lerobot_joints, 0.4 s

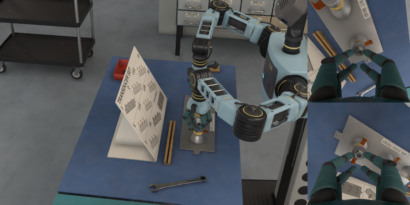R joints 104 41 -99 119 -81 85 144, 387 -103 87, -1 0 -100, -39 92 0, 24, tips 18 -20 131, 19 20 132, -19 13 129, -19 -13 129. L joints 102 48 -98 119 -82 87 -143, 405 145 87, 0 -1 -100, -84 54 -1, 22, tips 19 19 131, 19 -19 131, -19 -12 128, -19 11 128. Torso joints 592. Base. Camera 565 1517 1164, 1 -82 -58, -100 -2 2
{"right_j1.pos": 103.6, "right_j2.pos": 40.5, "right_j3.pos": -98.6, "right_j4.pos": 119.1, "right_j5.pos": -80.8, "right_j6.pos": 85.5, "right_j7.pos": 144.3, "right_grip.pos": 22, "right_thumb_x.pos": 18.1, "right_thumb_y.pos": -20.1, "right_thumb_z.pos": 131.4, "right_index_x.pos": 18.6, "right_index_y.pos": 20.3, "right_index_z.pos": 131.5, "right_middle_x.pos": -18.6, "right_middle_y.pos": 13.1, "right_middle_z.pos": 129.2, "right_ring_x.pos": -18.6, "right_ring_y.pos": -12.9, "right_ring_z.pos": 129.1, "left_j1.pos": 102.2, "left_j2.pos": 48.1, "left_j3.pos": -97.9, "left_j4.pos": 118.7, "left_j5.pos": -82.5, "left_j6.pos": 86.8, "left_j7.pos": -143.0, "left_grip.pos": 20, "left_thumb_x.pos": 19.0, "left_thumb_y.pos": 19.3, "left_thumb_z.pos": 131.0, "left_index_x.pos": 18.6, "left_index_y.pos": -19.2, "left_index_z.pos": 131.2, "left_middle_x.pos": -18.6, "left_middle_y.pos": -11.8, "left_middle_z.pos": 128.2, "left_ring_x.pos": -18.6, "left_ring_y.pos": 11.0, "left_ring_z.pos": 128.4, "t1.pos": 592.2, "forward.pos": 0.0, "left.pos": 0.0, "turn_left.pos": 0.0}

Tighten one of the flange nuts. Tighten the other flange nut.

{"right_j1.pos": 100.8, "right_j2.pos": 39.6, "right_j3.pos": -95.1, "right_j4.pos": 121.5, "right_j5.pos": -81.8, "right_j6.pos": 87.1, "right_j7.pos": 87.0, "right_grip.pos": 22, "right_thumb_x.pos": 18.1, "right_thumb_y.pos": -20.7, "right_thumb_z.pos": 131.3, "right_index_x.pos": 18.6, "right_index_y.pos": 21.4, "right_index_z.pos": 131.5, "right_middle_x.pos": -18.6, "right_middle_y.pos": 19.5, "right_middle_z.pos": 130.8, "right_ring_x.pos": -18.6, "right_ring_y.pos": -19.6, "right_ring_z.pos": 131.0, "left_j1.pos": 105.0, "left_j2.pos": 49.4, "left_j3.pos": -100.1, "left_j4.pos": 122.9, "left_j5.pos": -81.4, "left_j6.pos": 85.8, "left_j7.pos": -79.0, "left_grip.pos": 21, "left_thumb_x.pos": 19.0, "left_thumb_y.pos": 19.7, "left_thumb_z.pos": 131.0, "left_index_x.pos": 18.6, "left_index_y.pos": -20.1, "left_index_z.pos": 131.2, "left_middle_x.pos": -18.6, "left_middle_y.pos": -19.4, "left_middle_z.pos": 130.8, "left_ring_x.pos": -18.6, "left_ring_y.pos": 19.3, "left_ring_z.pos": 130.7, "t1.pos": 591.3, "forward.pos": 0.1, "left.pos": -0.1, "turn_left.pos": 0.0}
